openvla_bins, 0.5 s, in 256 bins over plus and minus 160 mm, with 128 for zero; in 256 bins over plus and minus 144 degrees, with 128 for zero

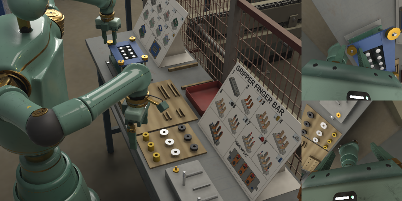R -37 100 1220, 2 80 61, -26 59 -77, 110. L -196 -284 1892, 3 79 61, 95 17 -27, 37. Base. Camera 1041, -2 -79 -61

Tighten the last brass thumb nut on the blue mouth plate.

128 128 128 128 128 128 255 128 128 128 129 158 151 43 128 128 128
